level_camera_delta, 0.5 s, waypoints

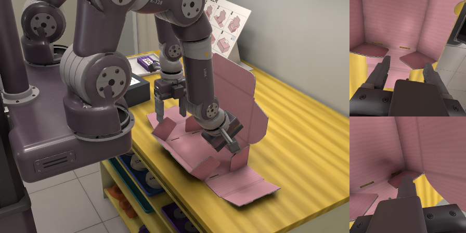R 164 656 939, 45 81 37, 71 -58 40, 0. L -13 644 1101, -1 100 -1, -87 -1 -50, 70. Base. Camera 737, 0 51 86, 100 1 0

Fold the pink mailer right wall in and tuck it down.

R500502500499500501500 L533506520501499499499 B500500500
